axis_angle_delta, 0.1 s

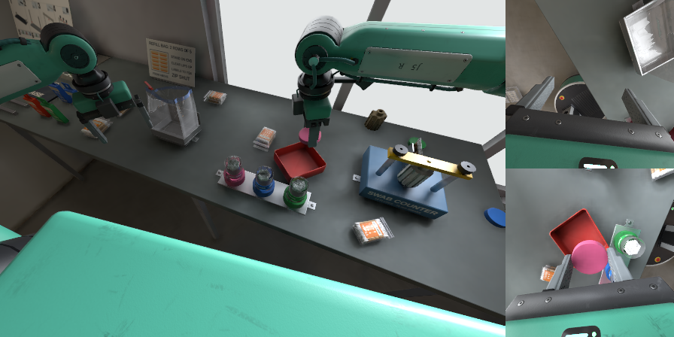R 518 -37 179, 4 -16 -99, -97 -24 0, 54. L 433 452 157, 0 0 -100, 69 -72 0, 110. Base. Camera 125 19 539, 56 14 -81, 24 -97 0

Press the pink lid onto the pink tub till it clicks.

right position: -1.8 5.0 -1.0; rotation: -0.89 -0.45 0.08 0.8; gripper: 4.8
left position: 0.0 0.0 0.0
base: 0.0 0.0 0.0
